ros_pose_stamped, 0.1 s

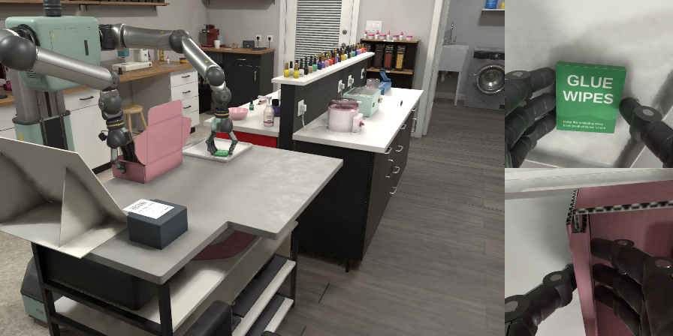R 489 -153 46, 17 0 -99, 0 100 0, 4, tips 0 -13 145, 23 9 147, 0 9 146, -23 9 146. L 659 239 22, 0 -1 -100, 97 23 0, 53, tips 0 35 145, 23 -35 146, 0 -36 146, -23 -36 147. Base. Camera 1508 -1204 588, -41 84 -36, 90 44 1
right_pose: {position: {x: 0.4890, y: -0.1531, z: 0.0456}, orientation: {x: -0.002, y: 0.997, z: 0.002, w: 0.083}}
right_gripper: {position: 0.0037}
right_thumb: {thumb_x: 0.0000, thumb_y: -0.0129, thumb_z: 0.1448}
right_index: {index_x: 0.0230, index_y: 0.0086, index_z: 0.1467}
right_middle: {middle_x: 0.0000, middle_y: 0.0085, middle_z: 0.1458}
right_ring: {ring_x: -0.0230, ring_y: 0.0089, ring_z: 0.1461}
left_pose: {position: {x: 0.6594, y: 0.2389, z: 0.0215}, orientation: {x: 0.619, y: 0.786, z: -0.002, w: 0.002}}
left_gripper: {position: 0.0531}
left_thumb: {thumb_x: 0.0000, thumb_y: 0.0352, thumb_z: 0.1448}
left_index: {index_x: 0.0230, index_y: -0.0354, index_z: 0.1463}
left_middle: {middle_x: 0.0000, middle_y: -0.0356, middle_z: 0.1465}
left_ring: {ring_x: -0.0230, ring_y: -0.0358, ring_z: 0.1466}
base: {forward: 0.0000, left: 0.0000, turn_left: 0.000}

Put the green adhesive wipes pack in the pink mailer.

right_pose: {position: {x: 0.4895, y: -0.1527, z: 0.0456}, orientation: {x: -0.002, y: 0.997, z: 0.001, w: 0.083}}
right_gripper: {position: 0.0000}
right_thumb: {thumb_x: 0.0000, thumb_y: 0.0067, thumb_z: 0.1354}
right_index: {index_x: 0.0230, index_y: -0.0017, index_z: 0.1423}
right_middle: {middle_x: 0.0000, middle_y: -0.0055, middle_z: 0.1395}
right_ring: {ring_x: -0.0230, ring_y: 0.0005, ring_z: 0.1429}
left_pose: {position: {x: 0.6605, y: 0.2396, z: 0.0184}, orientation: {x: 0.619, y: 0.785, z: 0.002, w: 0.005}}
left_gripper: {position: 0.0356}
left_thumb: {thumb_x: 0.0000, thumb_y: 0.0233, thumb_z: 0.1421}
left_index: {index_x: 0.0230, index_y: -0.0295, index_z: 0.1453}
left_middle: {middle_x: 0.0000, middle_y: -0.0303, middle_z: 0.1455}
left_ring: {ring_x: -0.0230, ring_y: -0.0299, ring_z: 0.1457}
base: {forward: 0.0002, left: 0.0002, turn_left: 0.000}
